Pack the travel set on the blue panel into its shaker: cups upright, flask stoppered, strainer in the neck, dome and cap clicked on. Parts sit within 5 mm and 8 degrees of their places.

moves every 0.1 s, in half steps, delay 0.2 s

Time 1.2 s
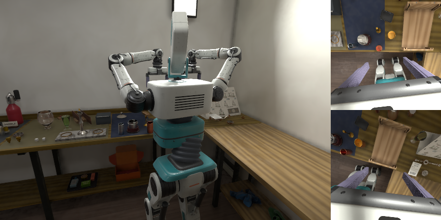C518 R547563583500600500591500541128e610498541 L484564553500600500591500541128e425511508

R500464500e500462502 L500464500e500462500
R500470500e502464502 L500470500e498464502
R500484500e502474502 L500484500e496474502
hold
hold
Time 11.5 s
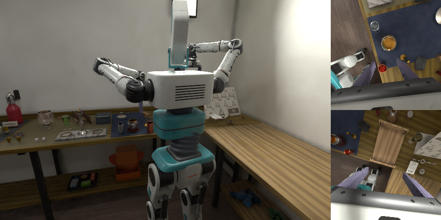C518 R547555583500600500591500541128e610488541 L455604559499600500480499598078e407518503

L537560491500490498500
L516542495
L506524499
L502514500500500500500
L500508502
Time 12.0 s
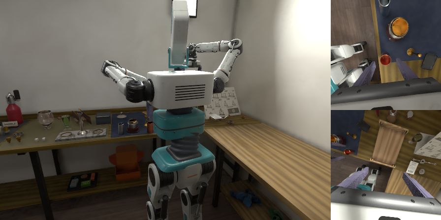C518 R547555583500600500591500541128e610488541 L469618556500600500468500595078e414523512

hold
L500500500
hold
L500500500
hold
L500502500500500500496
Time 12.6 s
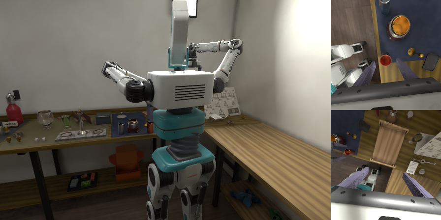C518 R547555583500600500591500541128e610488541 L469619556500600500468500595078e414524513

L500516498
L500530498
L500534498
L500528500
L500516500
Le504498502
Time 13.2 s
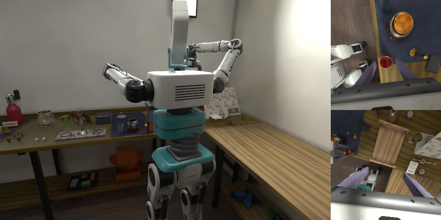C518 R547555583500600500591500541128e610488541 L469626555500600500468500595074e415527514

hold
hold
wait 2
L502500500500500500460
L500500500500500500460
L500500500500500500460
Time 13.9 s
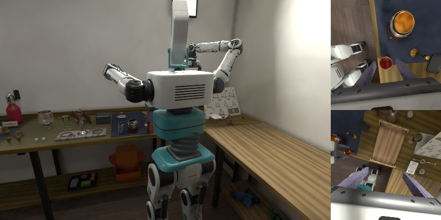C518 R547555583500600500591500541128e610488541 L469627555500600500468500595074e415527514

hold
hold
L500500500500500500460
L500500500500500500490
L500500500500500500490
